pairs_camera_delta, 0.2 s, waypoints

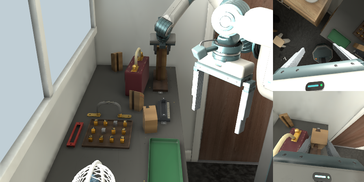R 139 -217 1676, 4 33 94, 100 3 -6, 56. L 210 65 792, 0 88 48, -63 -37 68, 128. Base. Camera 812, 0 -88 -48

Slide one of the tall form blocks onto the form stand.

R: position x=+0 y=+44 z=+24 rotation rx=+0.4 ry=+0.1 rz=+0.6 grip=-10 | L: position x=+0 y=+0 z=+0 rotation rx=+0.0 ry=-0.1 rz=+0.1 | base forward=+0 left=+0 turn_left=+0.0
